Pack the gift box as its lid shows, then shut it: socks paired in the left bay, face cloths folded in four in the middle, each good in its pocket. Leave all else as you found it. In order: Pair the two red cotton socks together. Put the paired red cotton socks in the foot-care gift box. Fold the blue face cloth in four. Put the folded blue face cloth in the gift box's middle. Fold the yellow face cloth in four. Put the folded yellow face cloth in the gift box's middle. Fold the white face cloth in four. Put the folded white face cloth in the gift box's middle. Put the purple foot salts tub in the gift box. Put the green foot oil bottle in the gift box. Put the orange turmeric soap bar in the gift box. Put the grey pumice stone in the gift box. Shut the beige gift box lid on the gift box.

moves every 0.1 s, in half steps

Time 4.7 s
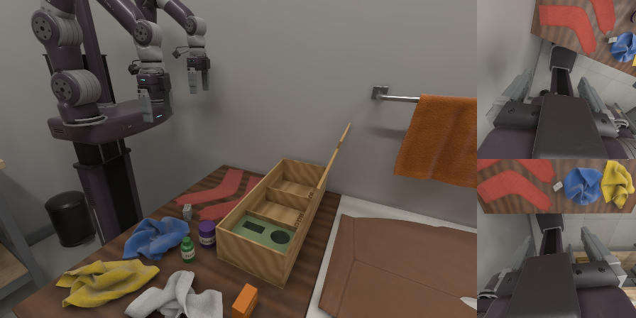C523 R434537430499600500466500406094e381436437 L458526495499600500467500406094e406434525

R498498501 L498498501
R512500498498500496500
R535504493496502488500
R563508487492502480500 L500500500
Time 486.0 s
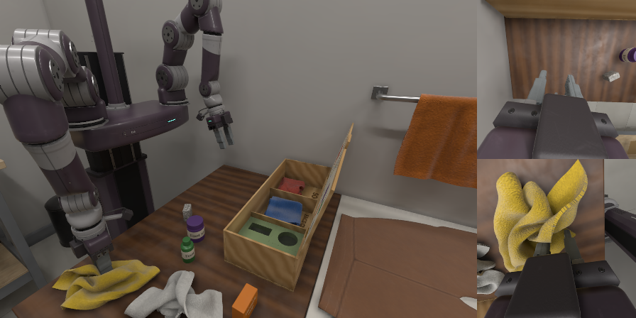C523 R405624362500600500422500563022e411499349 L486575466527595484439504421040e470451475

hold
R499502503500500500503
R499502503500500500493
R499502503500500500490
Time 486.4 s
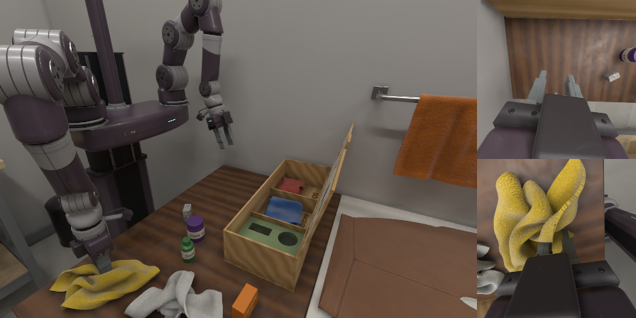C523 R405624362500600500422500563017e411499349 L486575466527595484439504421040e470451475

hold
R498502501500500500503
R498502501500500500495
hold
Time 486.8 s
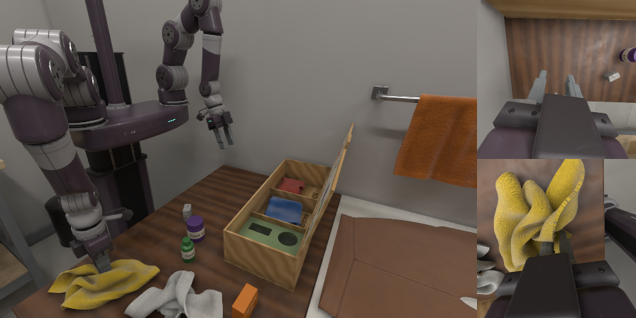C523 R405624362500600500422500563009e411499349 L486575466527595484439504421040e470451475

hold
hold
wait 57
R500484500
R502460499501498497500
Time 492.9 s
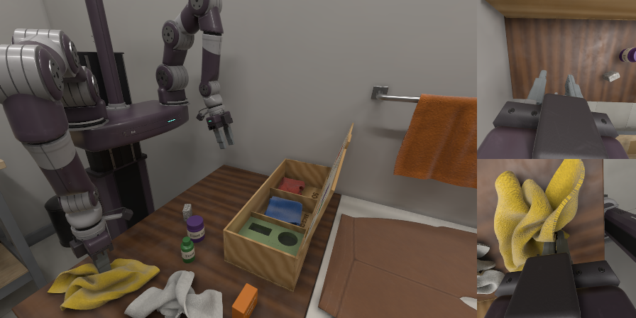C523 R405623362500600500422500563007e411498349 L486575466527595484439504421040e470451475

R503434496501496497500
R504416495500494500500
R504408495500494500500
R504408498500494500500
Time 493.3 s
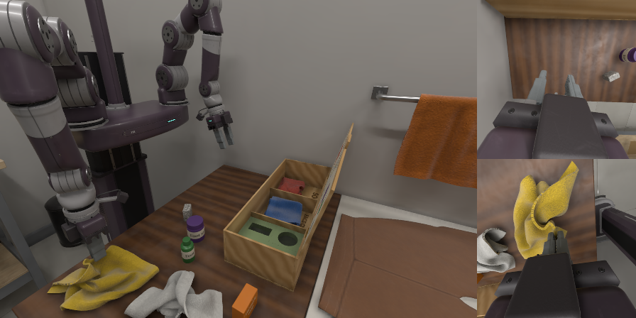C523 R406608361501600500420501560006e409481353 L486575466527595484439504421040e470451475

R502406499500494500500
R503408501501494502500
R503408501
R504412503500496500500e484418547 Le498500501
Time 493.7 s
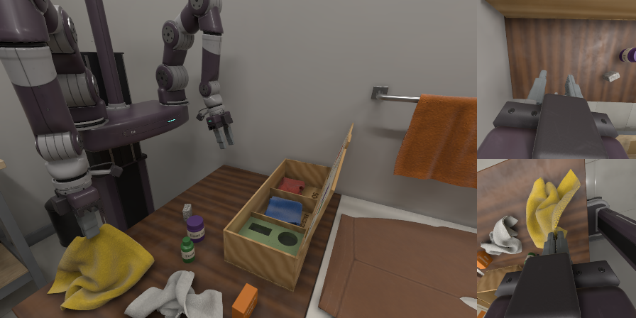C523 R407589360500600499418501557006e405462363 L486575466527595484439504421040e470451475

R502432504502496499500
R500456504
R499470503501498502500
R498470501
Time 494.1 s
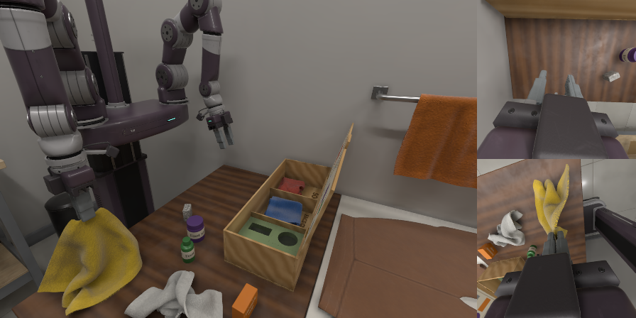C523 R407578360500600500417500555006e403452370 L486575466527595484439504421040e470451475

R499470503500498500500
R502468504502498499500
R502450504502496499500
R503426505
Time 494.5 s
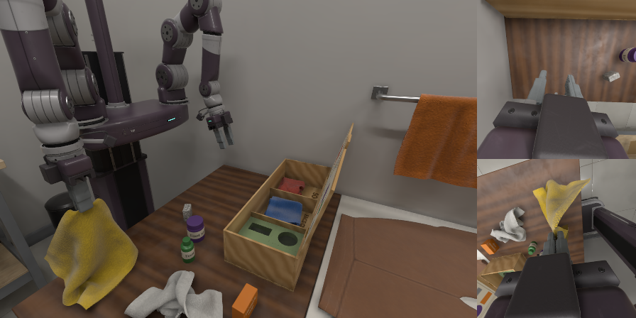C523 R408570361500600500416500554006e400445376 L486575466527595484439504421040e470451475

R506412511500496500495
R506408515e462454595
R507410517500498500500e461464597 Le502500499
R508410519500496500500e462470595
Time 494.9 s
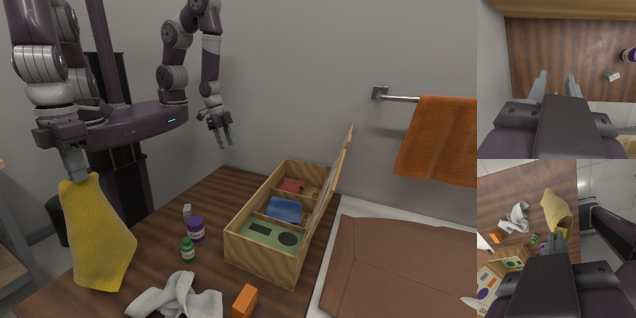C523 R409552363501600499415501552004e393435395 L486575466527595484439504421040e470451475

R510410519e463476585
R510410519e464482578
R507426517503498501500e472490558
R504446512
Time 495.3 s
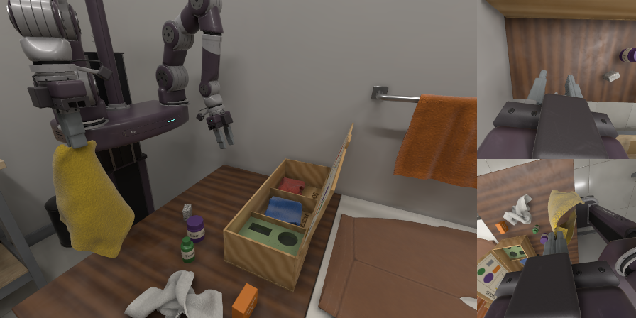C523 R411535367500600499414501551004e385431411 L486575466527595484439504421040e470451475

R503472505
hold
hold
hold
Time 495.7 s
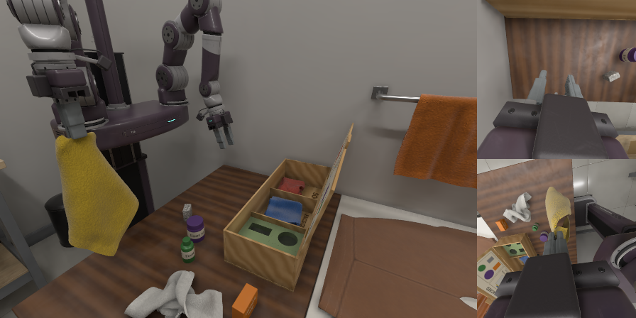C523 R411531367500600500414500550004e384431414 L486575466527595484439504421040e470451475

hold
hold
hold
R498498501
